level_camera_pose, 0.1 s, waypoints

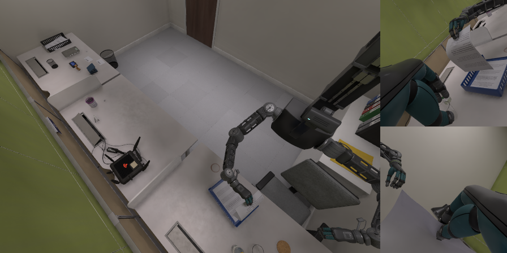R 385 1143 81, 46 65 -60, 39 -76 -52, 0, tips 14 42 126, 22 51 126, 3 51 127, -13 47 122. L 794 1147 -78, -34 94 2, 94 34 -4, 24, tips 15 -27 124, 21 -66 126, 4 -66 125, -12 -67 121. Base. Camera 2253, 0 87 49, 100 1 0
R596786270546565440539424448000t500500500i500500500m500500500r500500500 L698787231466594502594534496024t500500500i500500500m500500500r500500500 B500500500

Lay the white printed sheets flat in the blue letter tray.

R596786270545565439538424447000t502510497i499493498m501496498r500501500 L698787231466594502594534495025t500500501r500499500 B500500524
